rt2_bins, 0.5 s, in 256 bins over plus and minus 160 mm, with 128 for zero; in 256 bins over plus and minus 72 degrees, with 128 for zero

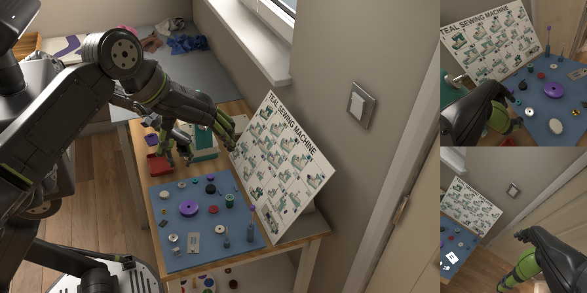R 360 -336 510, 0 0 -100, 100 0 0, 96, tips 15 -12 123, 21 106 124, 4 106 125, -13 107 122, -28 104 102. L 393 82 88, -11 -33 -94, -95 30 1, 22, tips 15 -21 124, 15 -72 125, 7 -44 74, -10 -40 66, -21 -39 60. Base. Camera 260 -835 930, 22 73 -64, 96 -30 -1

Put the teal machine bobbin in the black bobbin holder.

0 128 128 128 128 128 128 0 128 128 128 128 128 128 128 128 128 128 128 128 128 128 128 158 121 106 128 128 131 197 128 128 128 128 128 128 128 128 128 128 128 128 128 128 128 128 128 128
